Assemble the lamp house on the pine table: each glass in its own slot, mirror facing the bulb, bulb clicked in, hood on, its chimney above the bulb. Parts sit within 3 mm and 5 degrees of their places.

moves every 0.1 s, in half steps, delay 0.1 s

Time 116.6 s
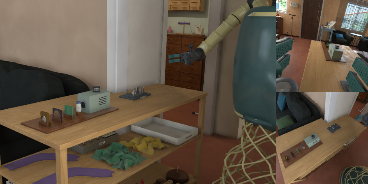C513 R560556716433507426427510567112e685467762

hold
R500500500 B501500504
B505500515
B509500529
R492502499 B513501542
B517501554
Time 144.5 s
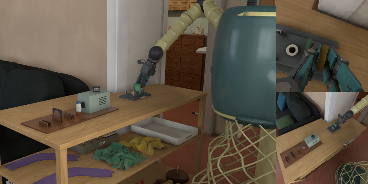C513 R506599742462589527557499582018e607471776

R485430474500498500500
R471428452498492498516
R456440432498476496500
R445456417497462494500
R442468410497452494500
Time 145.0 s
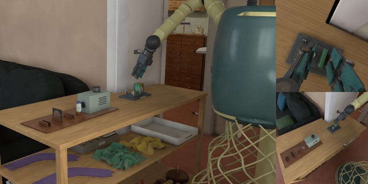C513 R499582730461589521546499589034e605458769

R440476408497442492500e442468463
R441480406497436492500
R441484406497436492500
R439488406499436490500
R437492404499436490500
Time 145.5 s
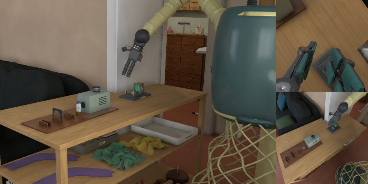C513 R483576705464593499493499600033e588449758

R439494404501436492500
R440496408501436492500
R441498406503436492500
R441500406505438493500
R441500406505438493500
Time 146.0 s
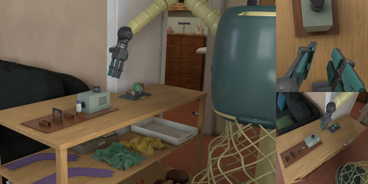C513 R465575677480596483434499575034e561459750

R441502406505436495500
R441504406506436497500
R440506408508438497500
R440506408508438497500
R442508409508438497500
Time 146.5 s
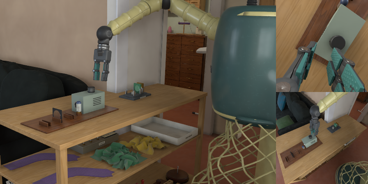C513 R449576651496598483403500524034e536470733

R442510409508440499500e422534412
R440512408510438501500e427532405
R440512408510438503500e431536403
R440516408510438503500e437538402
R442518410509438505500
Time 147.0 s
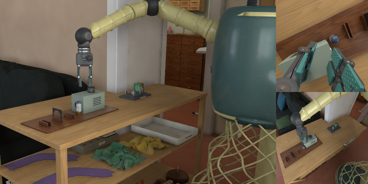C513 R433579626504600491406501466034e516481707

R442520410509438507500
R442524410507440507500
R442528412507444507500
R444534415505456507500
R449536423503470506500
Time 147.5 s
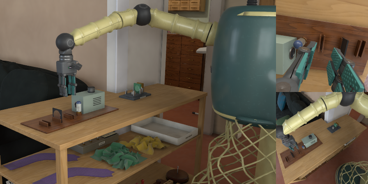C513 R417587602503600499437501423034e503495679

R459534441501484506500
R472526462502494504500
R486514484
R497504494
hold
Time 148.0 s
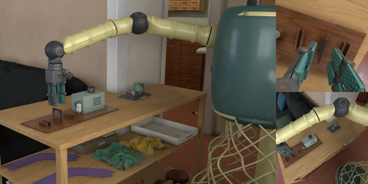C513 R411593592501600500443501418034e500503667

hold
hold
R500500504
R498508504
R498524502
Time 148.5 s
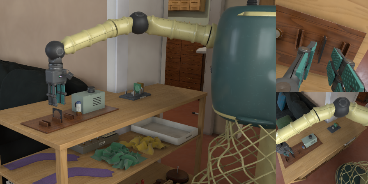C513 R411593592500600500443500418034e500503667

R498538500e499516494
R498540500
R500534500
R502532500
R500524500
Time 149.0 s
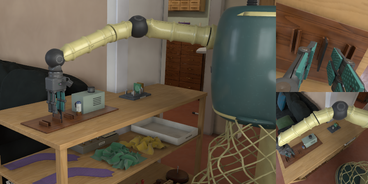C513 R411602593500600500443500418034e500507666

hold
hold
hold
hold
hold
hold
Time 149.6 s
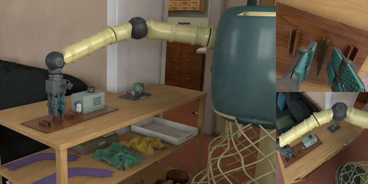C513 R411605593500600500443500418034e500509665

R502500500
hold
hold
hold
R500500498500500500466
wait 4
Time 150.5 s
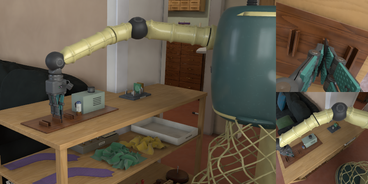C513 R411605592500600500443500418003e500509665

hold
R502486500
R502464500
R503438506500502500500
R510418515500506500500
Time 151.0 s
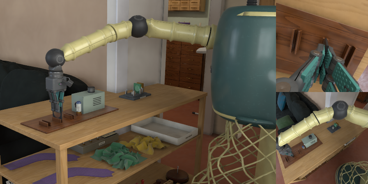C513 R411597593500600500442500418003e500505667

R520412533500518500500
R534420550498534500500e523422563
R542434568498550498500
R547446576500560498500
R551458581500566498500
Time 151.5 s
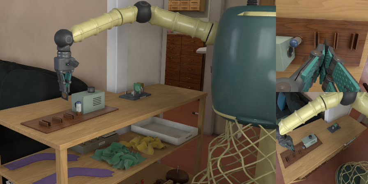C513 R420578607499600500417499444003e507485684

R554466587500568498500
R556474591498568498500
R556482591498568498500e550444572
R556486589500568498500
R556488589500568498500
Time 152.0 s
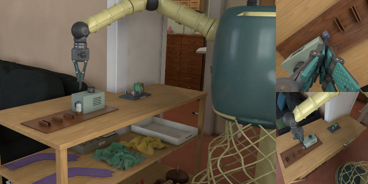C513 R433571629499600500400499498003e517472702

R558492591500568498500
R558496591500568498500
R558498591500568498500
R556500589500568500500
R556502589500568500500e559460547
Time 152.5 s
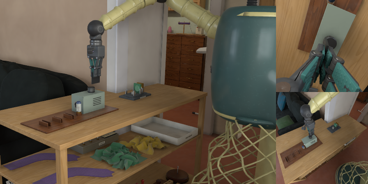C513 R450570656500600500423500564003e536458722

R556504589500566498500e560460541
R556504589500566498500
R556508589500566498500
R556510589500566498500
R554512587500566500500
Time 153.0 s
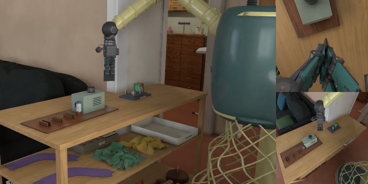C513 R464571679500600499470501595003e550450732

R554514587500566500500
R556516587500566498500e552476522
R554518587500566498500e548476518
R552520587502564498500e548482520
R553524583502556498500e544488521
